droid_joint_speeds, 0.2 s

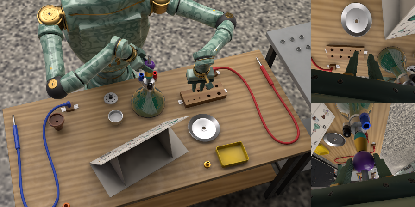R joints 85 12 -70 122 103 -90 -140, 325 114 316, -2 60 -80, -100 -5 -1, 49. L joints 81 60 -64 111 130 -128 -96, 462 304 252, 0 0 -100, -18 -98 0, 22. Torso joints 289. Base. Camera 1387 -223 1719, -51 19 -84, 30 95 3

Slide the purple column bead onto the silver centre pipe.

[-0.04, 0.01, -0.02, 0.01, -0.05, 0.01, -0.02, 0.60, 0.00, 0.00, 0.00, 0.00, 0.00, 0.00, 0.00, 0.80, 0.000, 0.000, 0.000, 0.00]
